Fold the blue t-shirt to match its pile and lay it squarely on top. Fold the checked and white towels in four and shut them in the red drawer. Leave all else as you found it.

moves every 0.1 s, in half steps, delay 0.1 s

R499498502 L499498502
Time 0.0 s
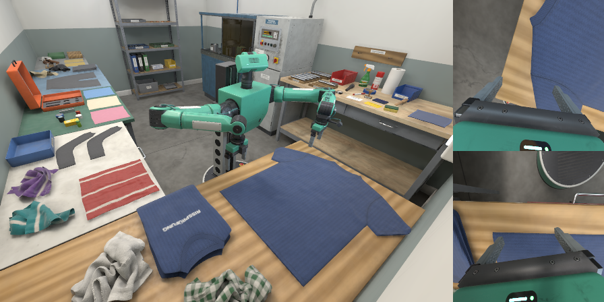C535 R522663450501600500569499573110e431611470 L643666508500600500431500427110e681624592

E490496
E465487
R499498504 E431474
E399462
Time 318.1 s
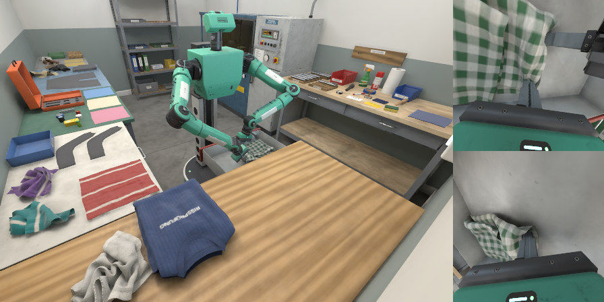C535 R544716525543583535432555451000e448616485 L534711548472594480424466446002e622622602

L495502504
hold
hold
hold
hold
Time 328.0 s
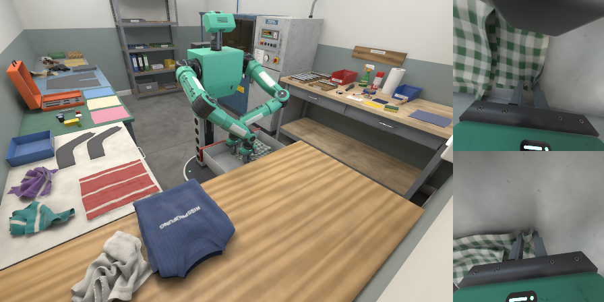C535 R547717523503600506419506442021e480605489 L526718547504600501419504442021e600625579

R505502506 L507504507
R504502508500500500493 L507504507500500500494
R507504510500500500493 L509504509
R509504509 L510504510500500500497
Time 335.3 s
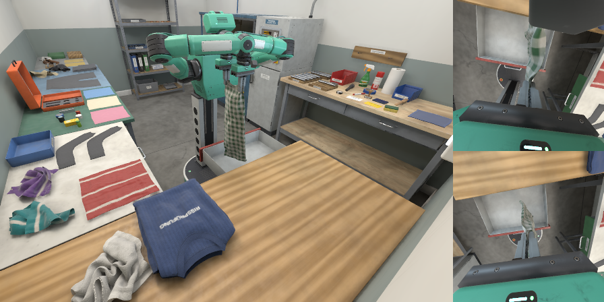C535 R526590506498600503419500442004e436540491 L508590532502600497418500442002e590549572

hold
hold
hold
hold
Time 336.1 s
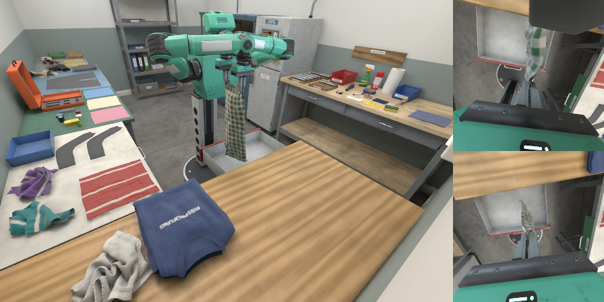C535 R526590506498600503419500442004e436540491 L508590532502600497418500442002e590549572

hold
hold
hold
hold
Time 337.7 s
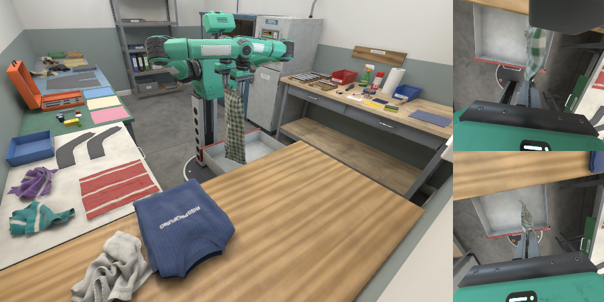C535 R525596506498600503419500442004e435543490 L507596531502600498418501442002e589552570

R509556511e516516492 L509556511499500502500e517526500
R525546523499500502500 L525548523
R537538531 L540540530
R545534534 L545536534
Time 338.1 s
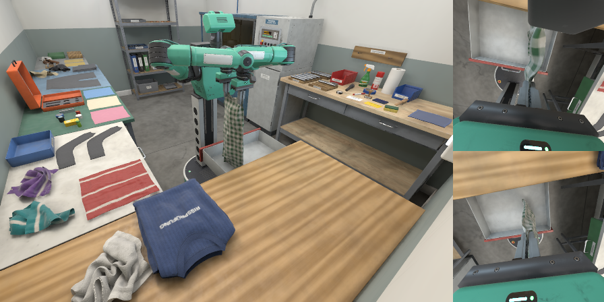C535 R528607508498600503419500442004e437546488 L510607534502600497418500442002e593557570

R545534534 L545534534
R543534533 L540532533
R540532533 L540532533
R542532534 L545532534
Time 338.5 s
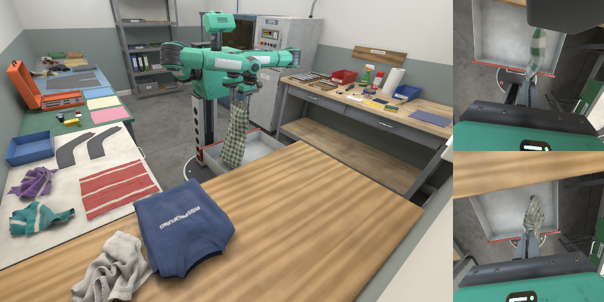C535 R537615514497600503419500442004e449548488 L519615540502600497418500442002e602562575

R545532534 L546532535
R548528536e560506508 L546528535
R548524536e561504511 L548522536
R549518537 L548518539
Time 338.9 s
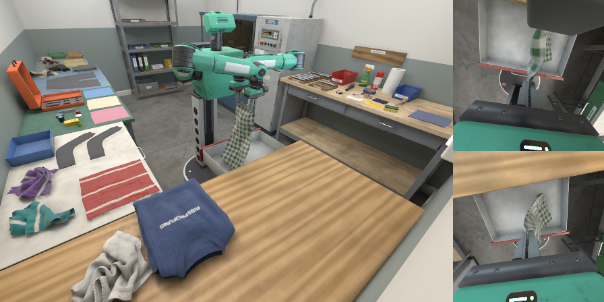C535 R547622521497600503419500442004e460550489 L528622547502600497418500442002e611566582

R548516539 L548516539
R549514537 L549514537
R549512537 L549512537
R549512537 L549514537
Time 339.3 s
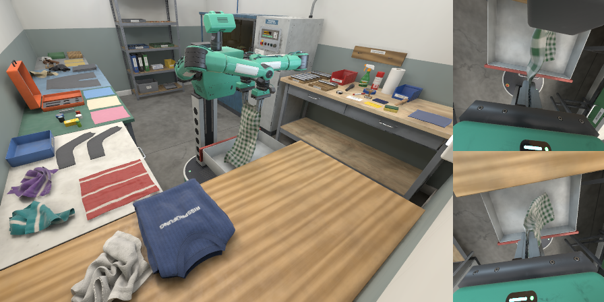C535 R557625528497600503419499442004e473551492 L539625554502600497418499442002e621569591

R548514539 L548514539e540510558
R548514539 L548514539
R549512537 L548512536
R548512536 L548514536
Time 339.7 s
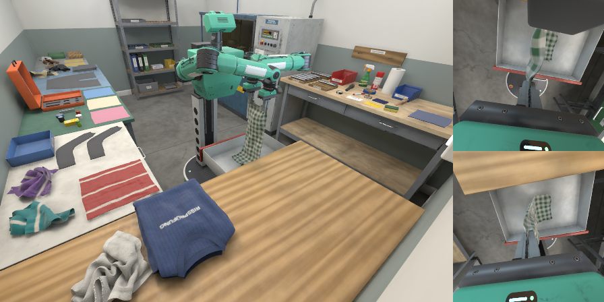C535 R568628536497600503419499442004e485553496 L549628562502600497418499442002e629572603

R546514535 L546514535
R538512529 L538510529
R527506521 L527506521
R512502511 L512504511
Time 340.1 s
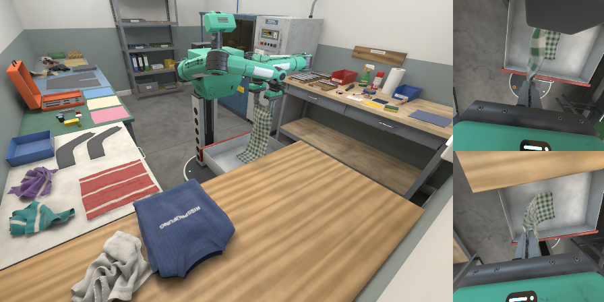C535 R577631543497600503419499442004e496555502 L559631569502600497418499442002e636575616

hold
L497498500
hold
hold
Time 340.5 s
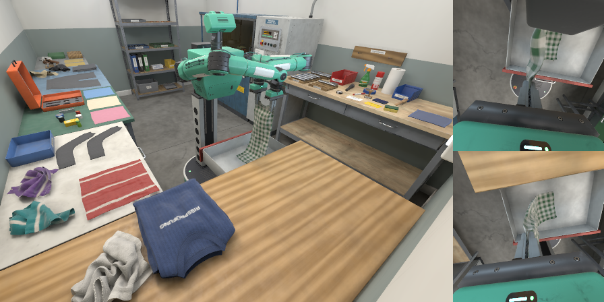C535 R578632543498600503419500442004e498556503 L560632569502600497418500442002e637575618

hold
L494498501
R496498499
hold
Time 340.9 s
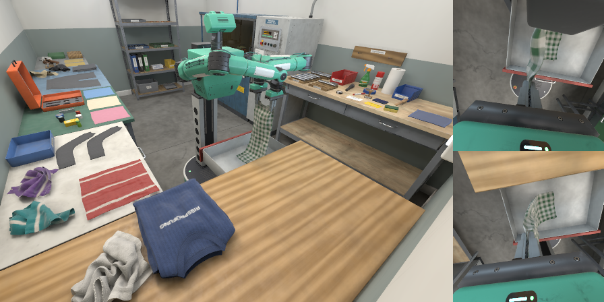C535 R578632543497600503419500442004e498556503 L560631569502600497419500442002e637575619

R496498499
hold
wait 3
R502510504 L502510504
R510524507 L510526507
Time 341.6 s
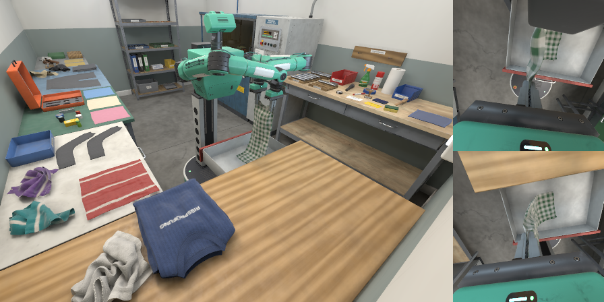C535 R578632543498600503419500442004e498556503 L560631569502600497418500442002e637575618

R518542513498500499500 L519544511500498500500
R526554516 L525554513
R527560517497500498500e536532518 L526560516498498499500e512532535
R527562517498498496500e536536518 L526562516
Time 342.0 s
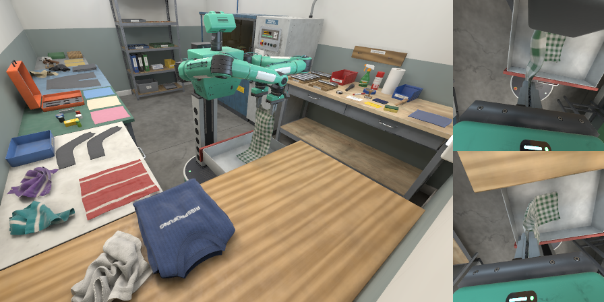C535 R582640545498600502419499442004e502560505 L563640571502600497419500441002e639581623

R526560516e533536519 L526562516
R524560515 L525562513
R524560512500500497500 L522562511500498497500
R517562507498498496500 L515562506
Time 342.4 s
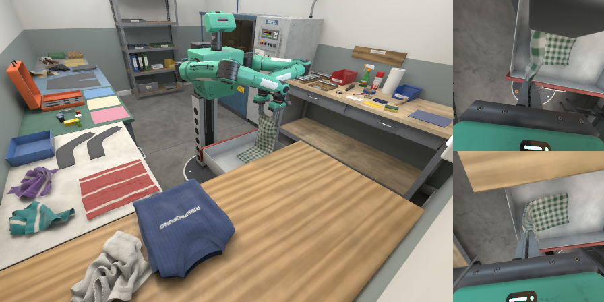C535 R588653548499600501419500441004e510568509 L569653574502600497419500441002e641588630

R502564497501498496500 L501564496502498494500
R488562486503498492500 L487562484503498492500
R481562479507498490500 L477560477506498492500e481534440
R476560475507498490500 L473558476506498492500e477528435
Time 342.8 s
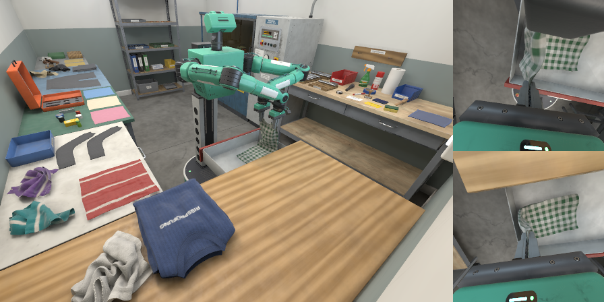C535 R590666548502600502420503440004e511576509 L571667574506600498420503440002e640596628

R473554476506498492500 L470554474506500492500e472530432
R467548474506498492500 L466548471506500492500
R461544468507498490500 L461544468507498490500
R458542466508500489500 L457540464507498490500
